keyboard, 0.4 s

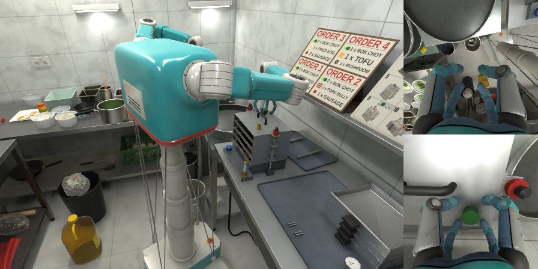R 310 506 1062, 1 100 0, 49 0 87, 55, tips 0 -34 123, 34 0 123, 0 35 123, -35 0 123. L -40 425 1316, 0 100 0, 75 0 -66, 40, tips 0 26 123, 26 0 123, 0 -27 123, -27 0 123. Base. Camera 746, -1 52 86, 100 2 0

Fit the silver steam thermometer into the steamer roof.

R> d3 r31 s7 e1 L> x1
